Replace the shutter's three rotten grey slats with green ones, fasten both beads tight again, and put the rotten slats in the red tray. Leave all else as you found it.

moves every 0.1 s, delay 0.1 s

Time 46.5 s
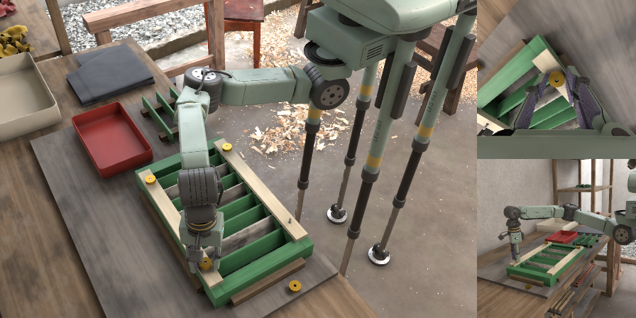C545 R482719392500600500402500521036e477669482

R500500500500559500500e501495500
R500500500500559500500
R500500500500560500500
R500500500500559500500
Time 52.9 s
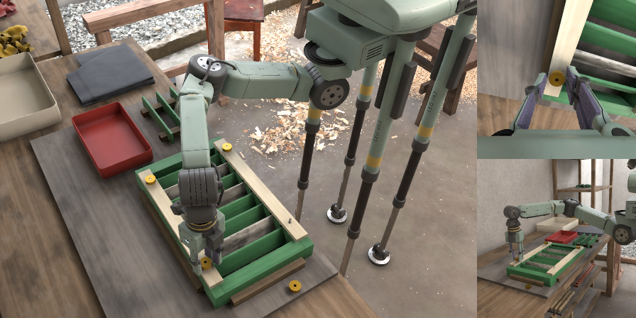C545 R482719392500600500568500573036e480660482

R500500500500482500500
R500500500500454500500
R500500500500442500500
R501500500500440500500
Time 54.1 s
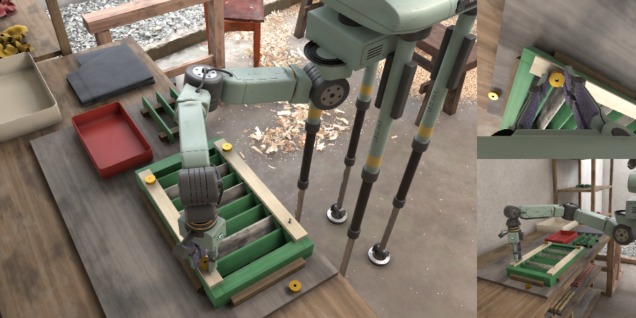C545 R482718392500600500409500542026e478668482

R499500499500439500500
R499500499500440500500
R499500499500439500500
R499500499500440500500
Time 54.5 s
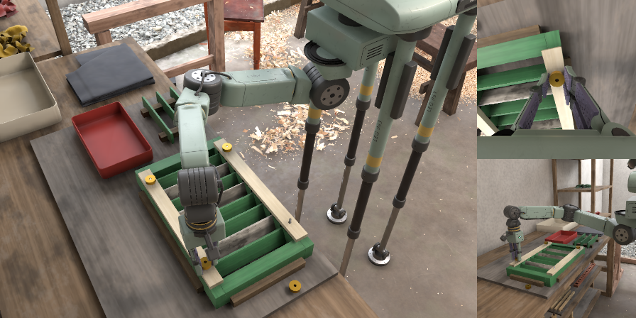C545 R482718392500600500411500455026e477671481

R500500499500439500500e499510498
R500500499500439500500
R500500499500440500500
R500500499500439500500
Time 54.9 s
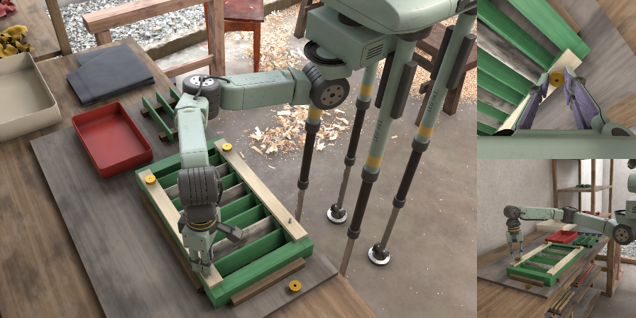C545 R482718392500600500480500402026e477674481

R500500499500440500500
R500500499500439500500
R500500499500439500500
R500500499500443500500
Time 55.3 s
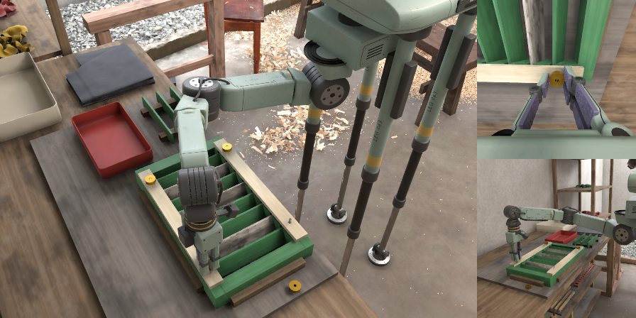C545 R482718392500600500564500423026e477675480

R501500499500463500500
hold
R501500499500498500500
hold
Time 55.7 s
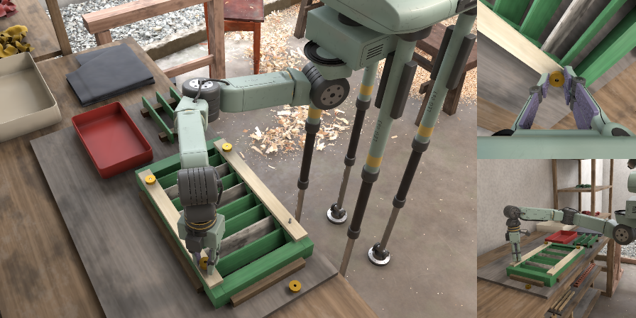C545 R482718392500600500595500467026e477676480

R501500499500504500510
R501500499500525500500e501494500
R501500499500547500500e502485502
R500500500500558500500
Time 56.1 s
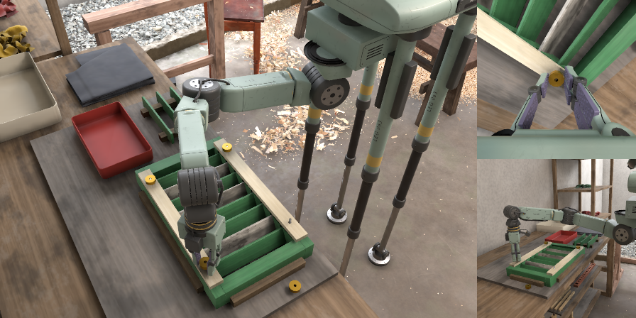C545 R482718392500600500592500462029e477675480

R499500501500561500500
R499500501500560500500
R500500500500560500500
R500500500500560500500
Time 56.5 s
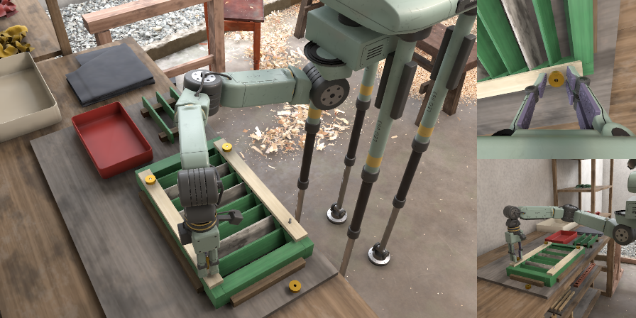C545 R482718392500600500522500402036e477670481

R500500500500559500500
R500500500500560500500
R500500500499560500500
R500500500500560500500
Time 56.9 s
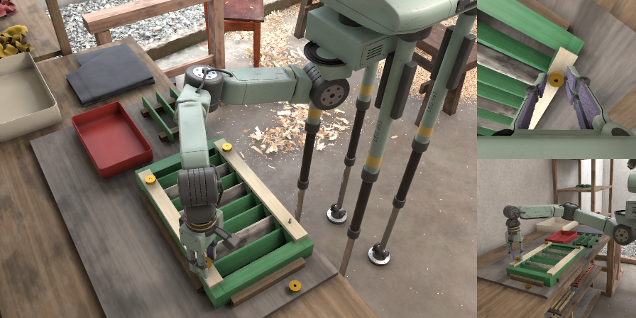C545 R482718392500600500439500421036e478667481

R500499500500559500500
R500500499500560500500e501496501
R500500500500560500500
R500500500500559500500
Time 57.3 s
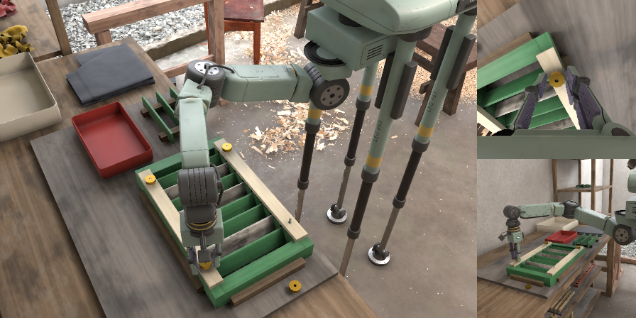C545 R482718392500600500400500499036e478664482

R500500500500560500500
R500500500500561500500
R500500500500560500500
R500500500500560500500
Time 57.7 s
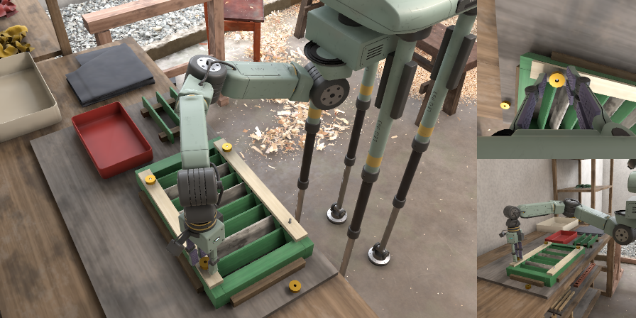C545 R482718392500600500436500577036e479661482

R500500500500560500500e503491501
R500499500500559500500e502494500
R500500500500560500500e501497500
R500500500500559500500
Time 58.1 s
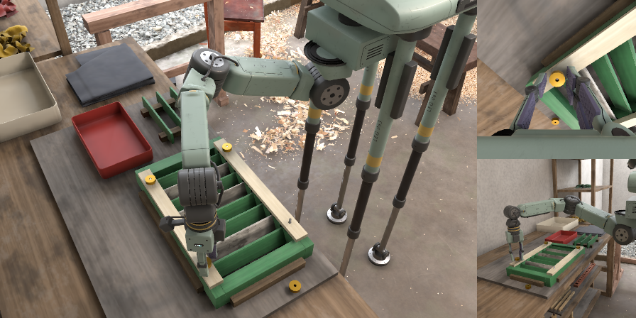C545 R482718392500600500520500598036e481657482

R500500500500556500465
R500499500500539500500
hold
R500500500500483500500
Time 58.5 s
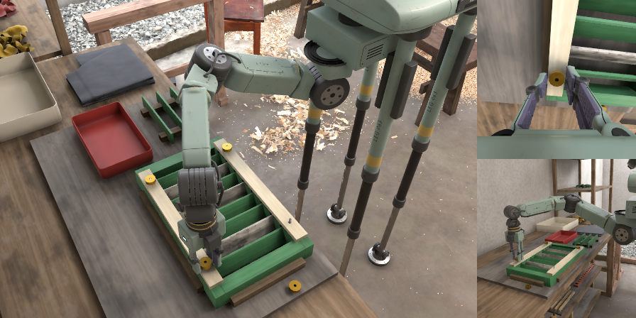C545 R482718392500600500581500558031e482654482

R500500500500455500500
R500500500500442500500
R500500500500439500500
R500500500500439500500
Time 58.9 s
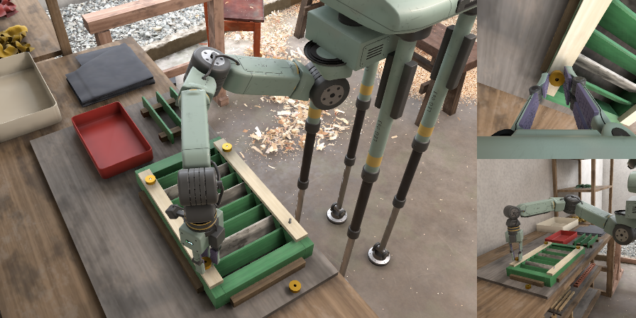C545 R482718392500600500543500590026e481657482

R500500500500439500500
R499500500500440500500
R499500500500439500500
R499500500500440500500
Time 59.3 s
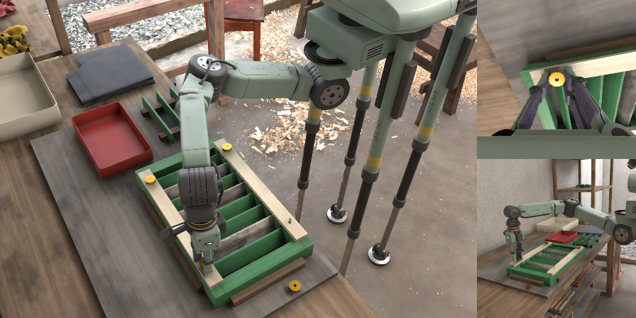C545 R482718392500600500455500589026e479662482

R499500499500440500500
R499500499499440500500
R499500499499440500500
R499500499499439500500
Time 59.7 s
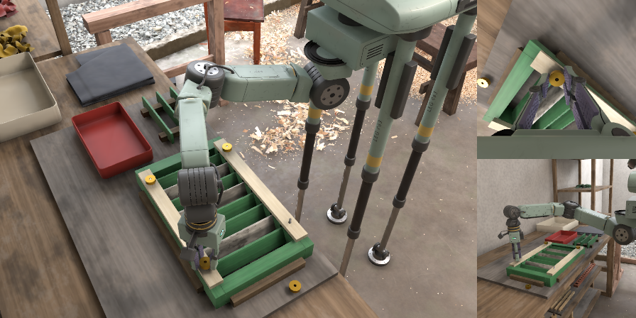C545 R482718392500600500402500522026e478665482

R499500499499440500500
R500500498500438500500
R500500498500440500500
R500500498499440499500
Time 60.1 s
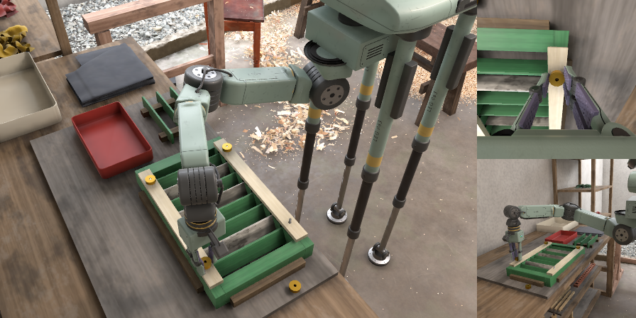C545 R482718392500600500417500445026e478668481

R500500498499440499500
R500500499500439500500
R501500499500438500500
R501501499500439500500
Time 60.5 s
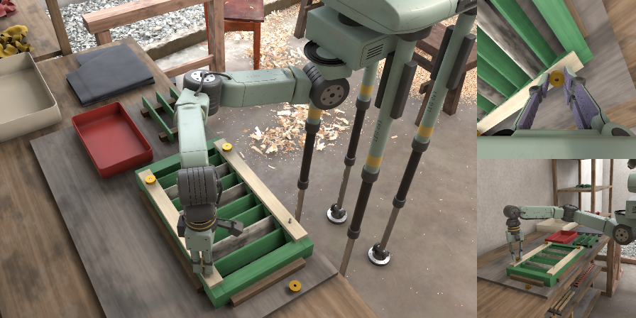C545 R482718392500600500501500400026e477671481

R501500499500439500500
R501500499500439500500
R501500499500444499500
R501498500500466499500
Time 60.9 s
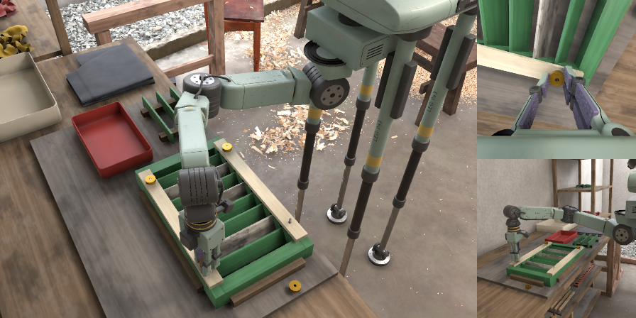C545 R482718392499600500580501440026e477673481

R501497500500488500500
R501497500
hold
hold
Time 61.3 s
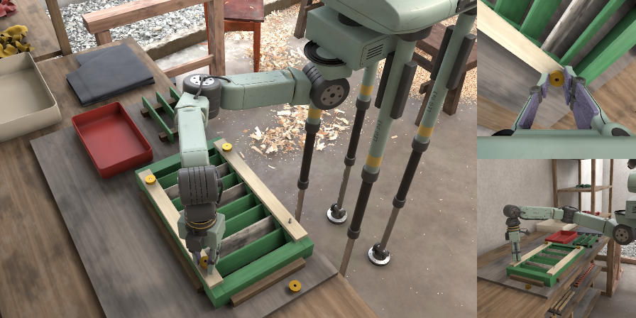C545 R482717392500600500594500467026e477673480

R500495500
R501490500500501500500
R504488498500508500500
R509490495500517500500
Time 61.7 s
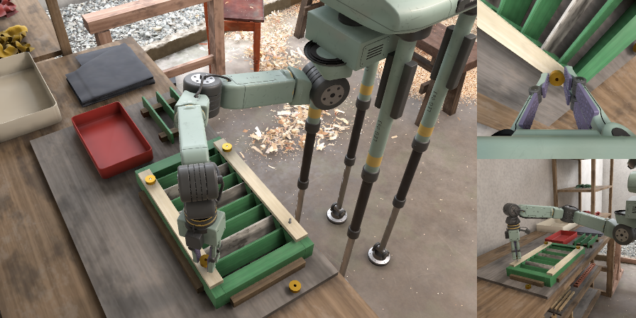C545 R482715392500600500594500467027e477672480

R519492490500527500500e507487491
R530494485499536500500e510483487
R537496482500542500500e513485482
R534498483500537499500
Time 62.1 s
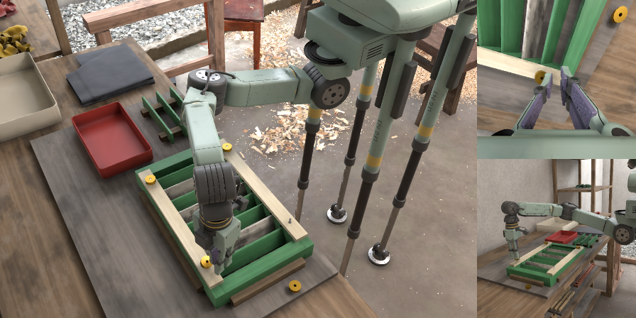C545 R492711387500600500570500429010e480667476

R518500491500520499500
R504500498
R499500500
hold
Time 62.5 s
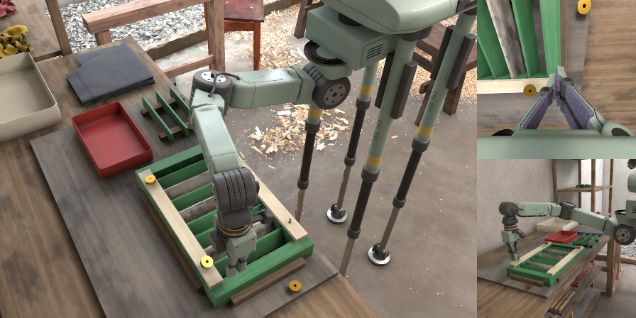C545 R498711384500600500549500413000e484664471

R500500500500500500538
R496500502501508503500
R490499505502518506500
R486499508502526509500
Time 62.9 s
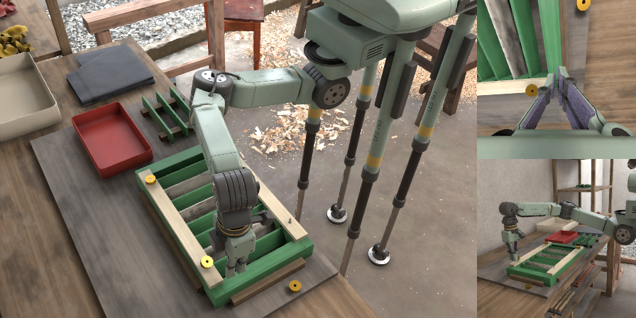C545 R497711384498600501542502409009e484664471

R483499510501531512500
R482499510500533513500
R482498510499533513500
R484499509498530512500
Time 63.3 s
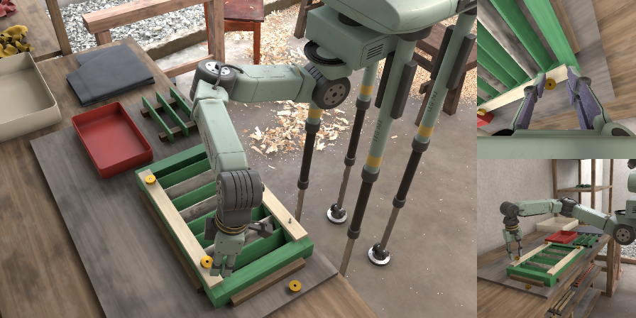C545 R491711387484599506503506400038e485659472

R487500507498524511500
R492499504499514507500
hold
R499500500500501500500
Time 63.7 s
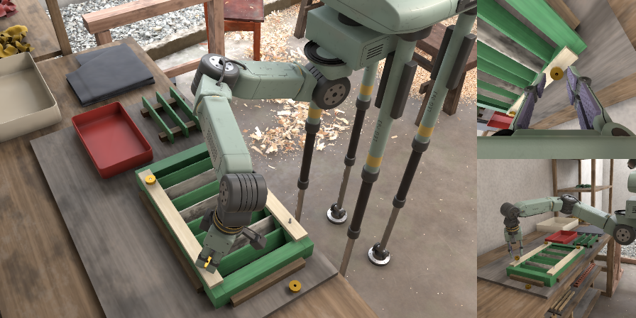C545 R485710390472595511467501406038e486655473

hold
hold
R499507501500500501500
R497513502501500502500
